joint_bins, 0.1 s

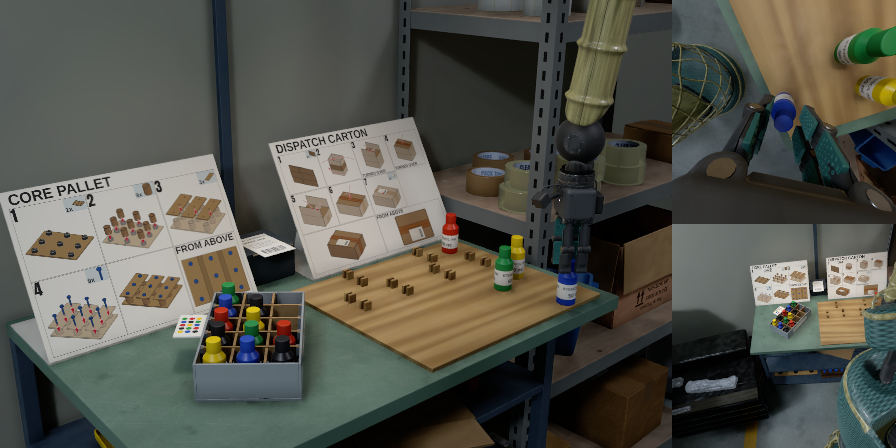R joints 146 21 -24 134 -22 -8 -30, 454 -451 98, -1 0 -100, 36 -93 0, 36. Torso joints 731. Base. Camera 368 1043 670, 33 -88 -33, -94 -35 0

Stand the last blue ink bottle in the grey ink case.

128 128 128 128 128 128 128 34 128 128 128 128
